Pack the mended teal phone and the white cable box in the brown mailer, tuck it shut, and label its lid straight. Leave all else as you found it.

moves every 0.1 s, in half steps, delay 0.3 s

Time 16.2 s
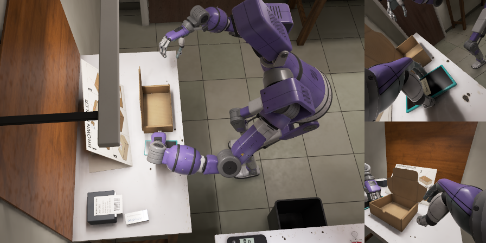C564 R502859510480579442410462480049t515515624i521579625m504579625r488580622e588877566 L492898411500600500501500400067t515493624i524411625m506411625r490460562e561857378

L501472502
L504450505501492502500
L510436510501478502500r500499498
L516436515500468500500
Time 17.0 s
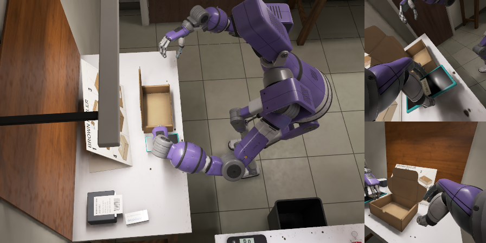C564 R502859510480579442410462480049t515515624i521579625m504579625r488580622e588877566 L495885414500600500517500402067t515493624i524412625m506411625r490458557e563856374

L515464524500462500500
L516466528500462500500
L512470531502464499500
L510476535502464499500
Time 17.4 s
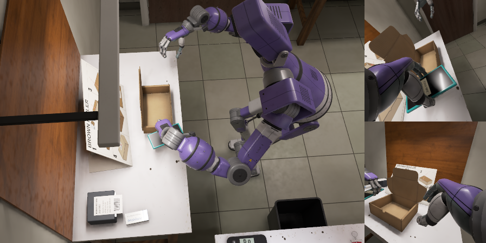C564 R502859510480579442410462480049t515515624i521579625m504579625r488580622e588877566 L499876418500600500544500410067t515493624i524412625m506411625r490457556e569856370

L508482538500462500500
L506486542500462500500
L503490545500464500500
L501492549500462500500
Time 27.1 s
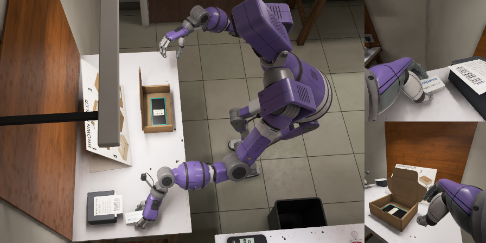C564 R502859510480579442410462480049t515515624i521579625m504579625r488580622e588877566 L469897334444582488496512599041t515481624i523424626m506427625r490459561e569865378

R473482483498484507500t500499500i500501500 L505458511500506500500r500499497
R458472474497476510500 L522456536500518500500
R449466468497472512500 L540466565502530499500e568516465
R442460465497470512500 L552476584502538499500e580516461
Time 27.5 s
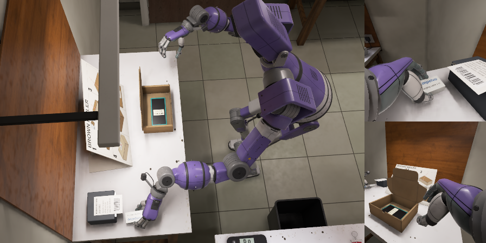C564 R501858509480579441410462479049t515515624i521579625m504579625r488580622e586876566 L469895334444582488496512599041t515482624i523425626m506427625r490458558e570865377

R444462464497468512500m500501500r500501500 L549484588500540500500e577510466
R442462465495468514500 L545488591500540500500e569504472
R442462465495470514500 L540488592502540499500
R441462464497470512500 L533486595502542499500
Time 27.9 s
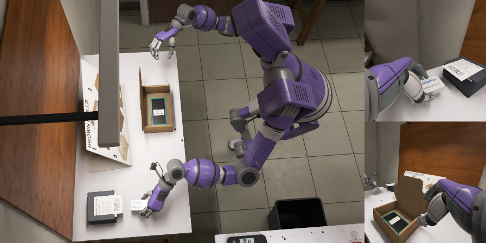C564 R492851503486576436419454463050t515514624i521580625m504579625r488580622e572872564 L476888346443582499514512598041t515482624i523425626m506427625r490457556e581867371

R444462464497470512500t500499500 L527486594502542499500
R444462464497470512500 L522486598503542500500
R442462465495470514500 L520486602503542500500e515490487
R452468471495476511500 L518486599502540499500e506490488
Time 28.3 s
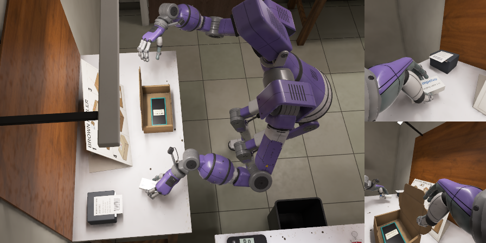C564 R480843495495573432434447447051t515514624i521580625m504580625r488581622e554865556 L484885366445582514541512590041t515482624i523425626m506427625r490457556e593868367

R463476477498482507500 L518486599500540500500e500492493
R481486487499490506500 L519484600500540500500e495494496
L517484601502540499500e489494498
L516484600502540499500
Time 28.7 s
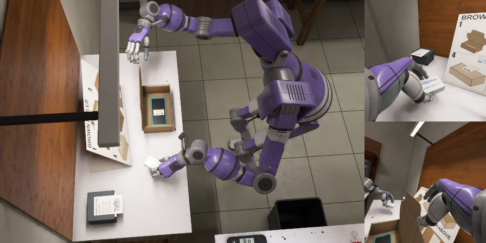C564 R469836488504571430451440437052t515513624i521580625m504580625r488581622e540854545 L488882387451582530565511575041t515482624i523425626m506427625r490457556e596867364

L516484603503542500500
L515484601503542500500
L512484598500540500500
L505484598500540500500
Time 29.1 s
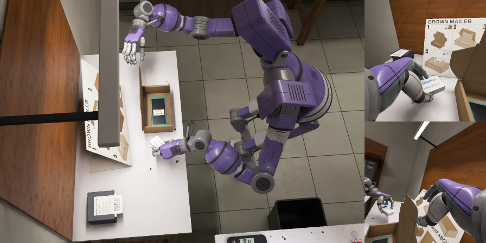C564 R467834486506571429456438435052t515513624i521580625m504580625r488581622e537850542 L492879408462582542584511554041t515482624i523425626m506427625r490457556e594866365

L498484598500540500500
L489484600502540499500
L482486600502538499500
L477492597501536502500
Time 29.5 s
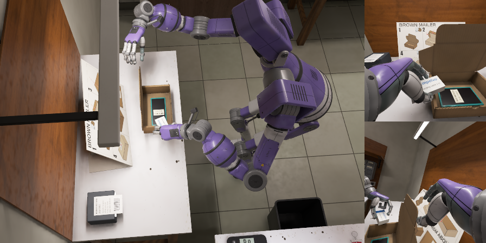C564 R467834486505571429456438435052t515513624i521580625m504580625r488581622e537850542 L495876429476582551596511527041t515482624i523425626m506427625r490457556e587867368

L476502585501530502500
L479514560500518500500
L483522535
L491518514
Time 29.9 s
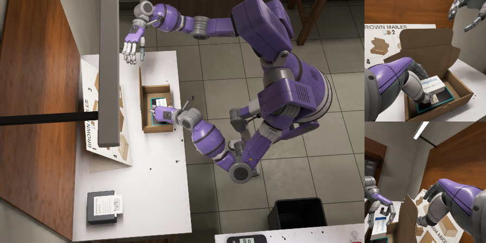C564 R467834486505571429456438435052t515513624i521580625m504580625r488581622e537850542 L492873450491582556599511500041t515482624i523425626m506427625r490457556e573867377

hold
hold
Lt502487498r500499500
L500502500
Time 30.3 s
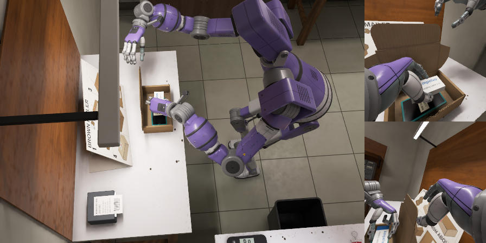C564 R467834486505571429456438435052t515513624i521580625m504580625r488581622e537850542 L489877459496582557599511492041t515482624i523425626m506427625r490457556e568868383

L497518500e504502495
R499502498 L494536499
R501514487 L493556498503500500500
R503526473500498500500 L494566499
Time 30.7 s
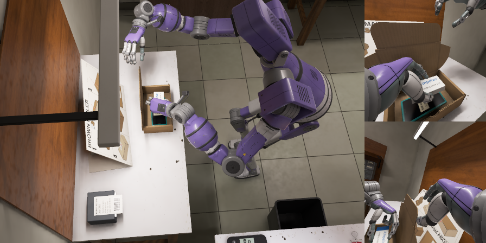C564 R467834486505571429456438435052t515513624i521580625m504580625r488581622e537850542 L488878459495582557599511492041t516482624i523425626m506427625r490457556e568869383

R502542459 L499564498
R502546452500498503500 L500550500
R504544455500498503500 L500536500
R503536463 L500524500
